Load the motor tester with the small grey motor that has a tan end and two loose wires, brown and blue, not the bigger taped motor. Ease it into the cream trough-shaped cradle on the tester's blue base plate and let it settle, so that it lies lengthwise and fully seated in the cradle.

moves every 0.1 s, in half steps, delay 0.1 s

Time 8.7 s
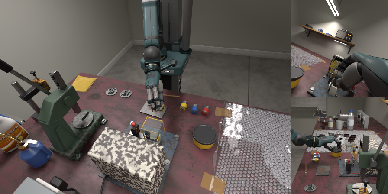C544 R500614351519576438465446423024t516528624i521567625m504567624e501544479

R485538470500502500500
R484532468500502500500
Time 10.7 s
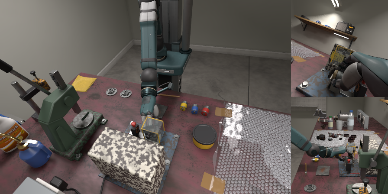C544 R494629336517576437463446424031t515525624i521571625m504571625e498552462

Ri500504500m500504500
Ri500501500m501500500
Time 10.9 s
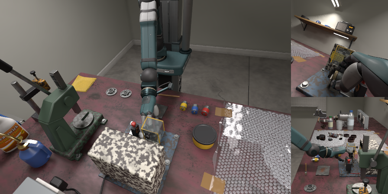C544 R494628337517576437463446424041t515520624i521576626m504576625e498552462

R502494504498500499500m500499500
R505488512
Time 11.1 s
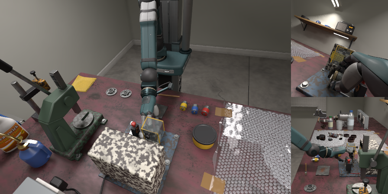C544 R494628337517576437463446424042t515519624i521576625m504576625e498552462

R508482518
R509478524500498500500
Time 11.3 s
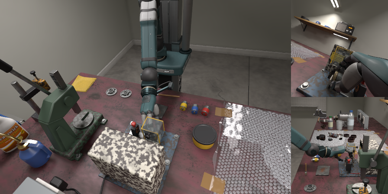C544 R494627338518575437463446425042t515519624i521576626m504576625e498551464

R514476531
R518474541500498500500
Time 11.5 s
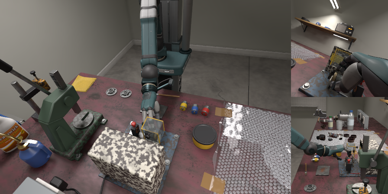C544 R495624341518575437463446425042t515519624i521576626m504576625e499549468

R523468548500496500500
R526458555500496500500
